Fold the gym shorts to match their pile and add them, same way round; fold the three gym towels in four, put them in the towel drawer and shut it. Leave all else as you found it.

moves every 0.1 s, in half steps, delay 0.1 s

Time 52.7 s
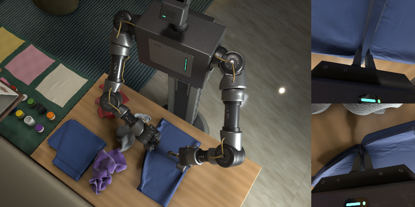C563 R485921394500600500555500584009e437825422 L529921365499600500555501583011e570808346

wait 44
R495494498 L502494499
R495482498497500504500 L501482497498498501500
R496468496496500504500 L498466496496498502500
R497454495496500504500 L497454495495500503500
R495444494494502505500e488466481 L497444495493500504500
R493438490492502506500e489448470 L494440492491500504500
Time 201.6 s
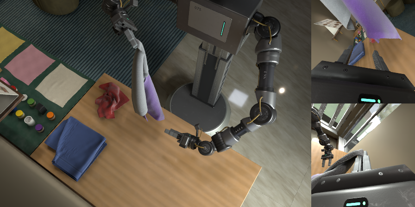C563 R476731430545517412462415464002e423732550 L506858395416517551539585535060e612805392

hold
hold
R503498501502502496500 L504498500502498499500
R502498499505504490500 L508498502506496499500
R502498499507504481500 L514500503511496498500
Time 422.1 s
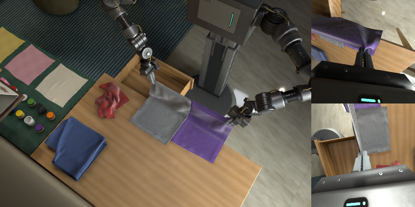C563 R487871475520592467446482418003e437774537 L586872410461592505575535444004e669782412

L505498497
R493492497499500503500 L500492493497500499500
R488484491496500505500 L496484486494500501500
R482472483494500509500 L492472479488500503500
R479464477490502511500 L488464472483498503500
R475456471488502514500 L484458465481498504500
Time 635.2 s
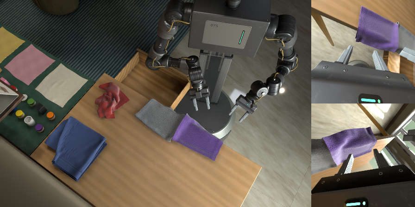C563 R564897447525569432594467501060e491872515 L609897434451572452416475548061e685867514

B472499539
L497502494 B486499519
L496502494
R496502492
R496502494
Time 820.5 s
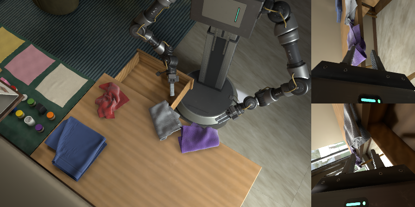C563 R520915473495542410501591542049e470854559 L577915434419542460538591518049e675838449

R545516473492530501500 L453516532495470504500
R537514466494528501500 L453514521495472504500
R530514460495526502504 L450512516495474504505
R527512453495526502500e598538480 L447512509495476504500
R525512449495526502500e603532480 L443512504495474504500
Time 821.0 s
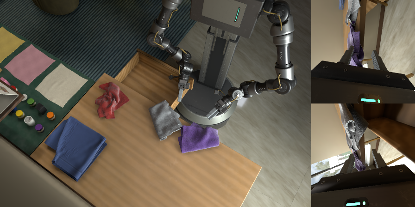C563 R528918465475537411508593537053e496868553 L566919439428538442531592522054e662855461

R519514450496524502500 L446508498495476504500
R513512452496520502503 L450506496497480503500
R510508458496516502500 L460506494499484503500
R506506469498512501500 L469506494498488501503
R503502483 L483502497
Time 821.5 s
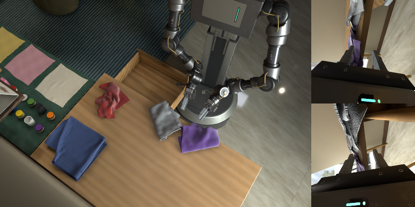C563 R531921453459534415513594532056e516871546 L553921438438535429525594524057e647863470

hold
hold
hold
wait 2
R498500496 L497500497
R497500493 L495500494
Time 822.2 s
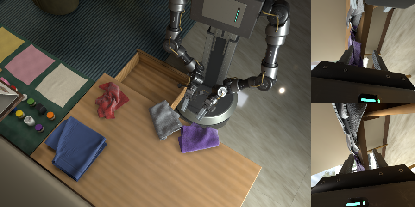C563 R531921452459534415513594532056e517870546 L553921438438535429525594524057e646863471

R493500490 L491500491
R490498487 L490498487500500500497
R488498483 L487498486e487494491
R487496482 L486498484e486494489
R489496481 L485498482e487494491
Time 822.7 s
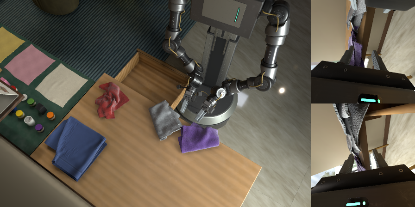C563 R529920449459534415513594532056e516870544 L550920434438534429524594524054e643862469

R487496482500500500497 L487496482
R487498482 L487494482
R487496482500500500496 L487496482500500500497
R486494480 L487496482
R486494480500500500496 L487494482
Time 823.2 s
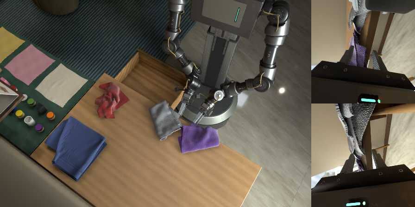C563 R526920444459534415513594532051e514868541 L547920430438534429525594524051e640861467

R490492487 L492490488501500502496
R495488494500500500493 L497486493500500500490
R499482498 L502482499
R499474498500500500492 L500476500500500500492
R498476496 L500480500
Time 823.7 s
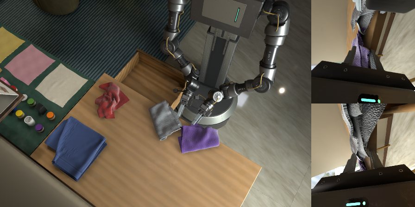C563 R524916442459534416513594532034e512867540 L546916428438534429524594524034e641860465

R496484495500500500497 L498484496500500500497
R492492493 L496492491
R489496490 L494496487
R491498489 L492500488
R491500491 L494500492
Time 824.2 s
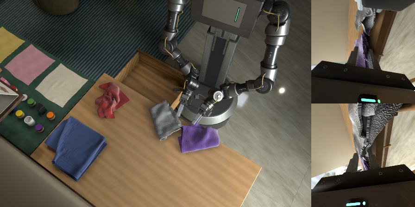C563 R522913440459535416513594532029e510867539 L545913426438534429524594524030e641858463

R496500495500500500497 L496500495
R497500499500500500496
R500500500
R500500500500500500503
hold
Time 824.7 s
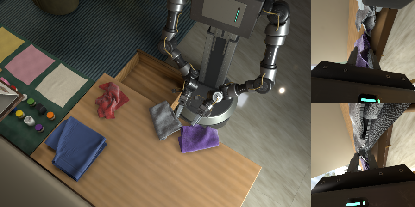C563 R521913439459535416513594532025e509866539 L544913425438534429524594524030e641858463

R500500500500500500509 L500500500500500500504
R499496498502500499500e489496494 L499498498504500498500
R498492496505500496508e481492493 L499494498505500498512
R498490495510500493500 L498490495510500493500
R498492495514500492500 L496492495514500492500
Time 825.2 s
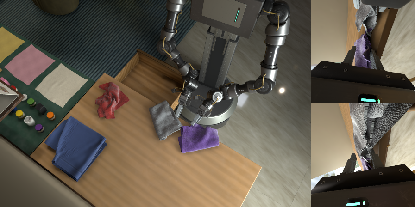C563 R521912438460539417516592535042e506865538 L544912425439539431527592528043e642857461

R498492495516500491500 L496492495516500491500e505478472
R498494495517500488500 L497496497517500488500
R498496496517500488500 L497498497518500487500
R497498497518500487503 L497500497518500487503
R498500496518500487500 L497500497518500487500
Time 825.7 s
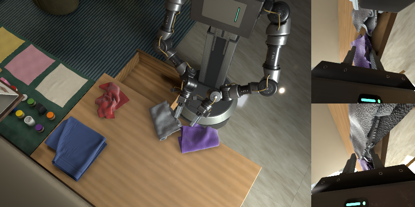C563 R520911437464555424524584549042e501863537 L543912424444555437535584542046e643852455

R499502498518500487500 L497500497519500489500
R499504498519498489500 L497502499519500489500
R499502498517498490500 L500504500518500487497
R497502499517500488500 L497504499518500487500
R499502498518500487497 L497504499517500488495
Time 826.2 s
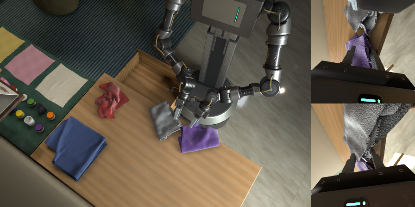C563 R520912436471569434532572561045e500864539 L542912423451570447544572554045e643851454

R499502498517500488500 L498504501517500490500
R500502500516500491500 L501502502516500491500
R500502500512500492500 L503502501512500492500
R500502500508500494500 L501502502508500494500
hold
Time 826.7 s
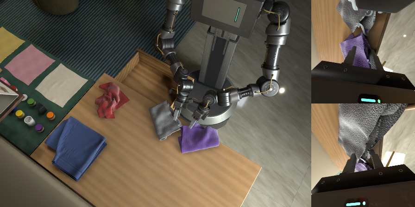C563 R520912436477579443538561570042e504865540 L542913423457579456549561562041e640852455

L500500500502500499500
hold
hold
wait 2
R501502502500500500492 L498504501500500500494
R502504504500500500483 L498508501500500500486
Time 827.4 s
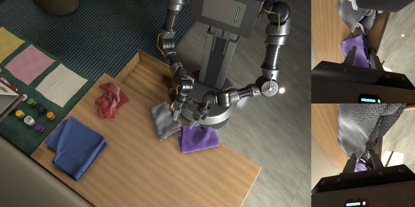C563 R520912436478579443538561570042e505865540 L542913423457579457549561563041e640852455

R502506505
R502504505500500500479 L502504504500500500492
R502504505 L504504505
R502504505500500500492 L504504505500500500492
R502504505 L503504503
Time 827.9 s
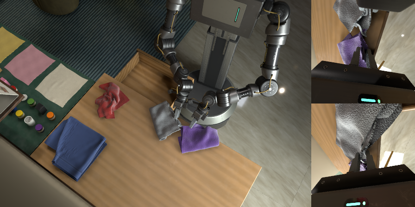C563 R520914437478579443538560570011e504866540 L543915424457579457549561563012e640852455

L503504503
R501502502
L501500502
R501500502500500500495 L501500502500500500495
R501500502500500500495 L501500502500500500495
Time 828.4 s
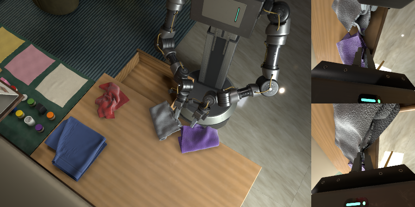C563 R521914438478579443538561570004e504866541 L543915424457579457549561563005e641852456

hold
hold
hold
R500500500500500500490 L500500500500500500490
hold
hold
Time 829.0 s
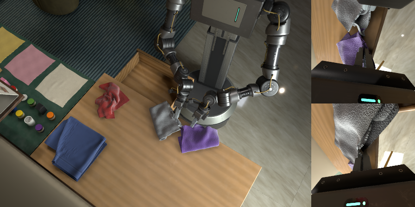C563 R521914438478580444538560570004e504866541 L543915424457579457549561563005e641852456

hold
hold
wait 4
R496490502499496498500 L503490497501504502500
R493480503498492496500 L507476492502508504500
R487468506498488495500 L512462488504512505500
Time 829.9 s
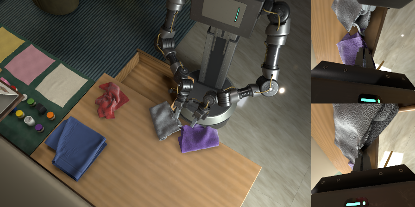C563 R520912438480580443537560571004e504867543 L544913424455579458550561562004e643852455

R484458507496486495500 L515454484504514505500
R476450511495482494500 L519446478505518506500
R472446511494480492500 L522444475506520508500
R467444509496480491500 L523444472508520507500
R462442508496480491500 L525442469508520507500
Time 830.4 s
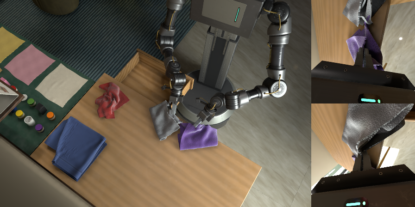C563 R514900441495578438530561574004e508870550 L549900418445578470555561556004e651845448

R460444509498480490500 L525446469507522506500
R461450511499480492500 L524450470507520506500
R468462508499484494500 L516460477506516504500
R480476505500490496500 L511474486505510502500
R488482503499494498500 L507482492503506501500
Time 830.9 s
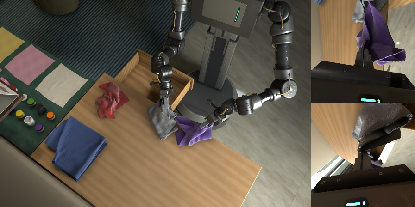C563 R506889443509576436524561576004e523868539 L554889412438577483561561551004e656836442

R490482502499494498500e489486470 L507482492501506502500
R488476497497494499500e451488478 L507482492501506502500
R483462486494494501500e372484508 L507482490503506501500
R486478498499494498500e307472539 L505484491503506501500
R482484519503490492500e311452537 L509470487503510503500
